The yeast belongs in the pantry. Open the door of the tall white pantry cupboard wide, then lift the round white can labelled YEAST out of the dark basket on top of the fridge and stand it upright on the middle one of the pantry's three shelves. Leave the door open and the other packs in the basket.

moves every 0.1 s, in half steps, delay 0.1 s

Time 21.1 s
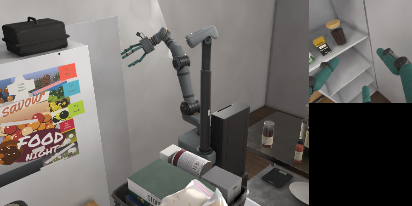C525 R440649743412546486464456582092e528651713

R500456500e500456500
R500458500e501458498
R500458500e500458500
R500458500e501458498
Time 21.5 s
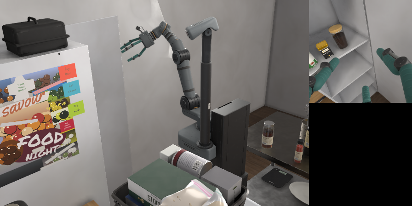C525 R440639743412546486464456582092e528642713

R500456500e500458500
R500456500e500458500
R500460500e501458498
R500460500e501458498
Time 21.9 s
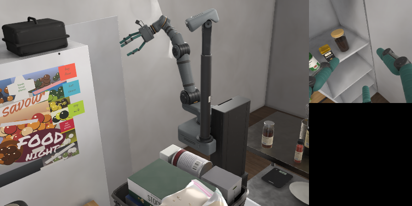C525 R440631743412546486464456582092e528633713

R500458500e501458498
R500462500e502456496
R499470502e505454489
R500478500e505464491
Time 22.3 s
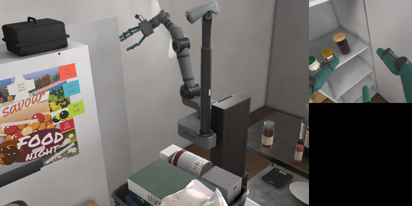C525 R440622743412546486464456582092e528624712

hold
hold
hold
hold
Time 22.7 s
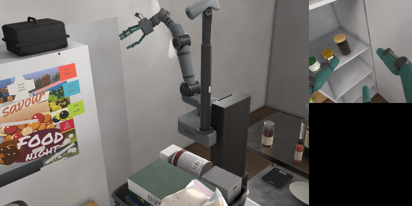C525 R440620743412546486464456582092e529619711

R500498500
hold
B497500505
B488500516
B477501532
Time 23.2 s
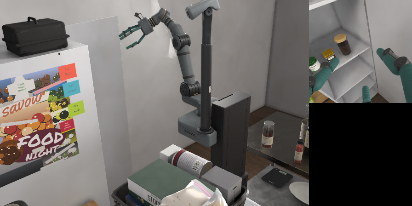C525 R439620742412546485463456582092e529619711

B467501547
B458502558
B452504566
B450506570
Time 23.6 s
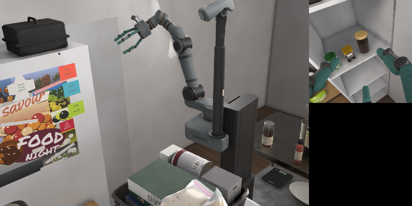C525 R437620714415546474453456577092e529619695

B452509569
R499500502 B456512564
B463512555
B472509543
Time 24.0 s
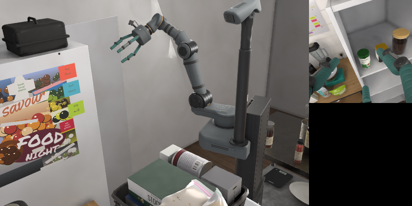C525 R439619661423546456437456564092e532619666

B482507529
B493504513
B499500506
B500500510
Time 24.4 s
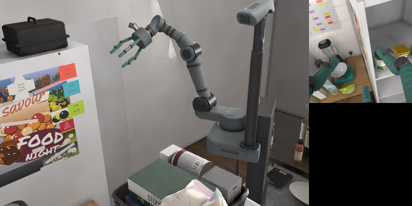C525 R441619644426546451433456560092e535619653

B497502520
B495502530
B493503539
B492504547
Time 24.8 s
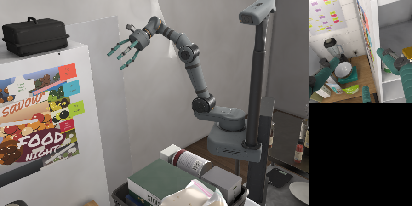C525 R440619633430546445429456555092e533619649

B492505554
B491506560
B490507566
B489508571
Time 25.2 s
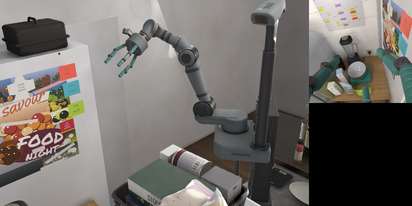C525 R441620602440546434420456542092e531619635

B489509576
B489510579
B489511581
B490512582
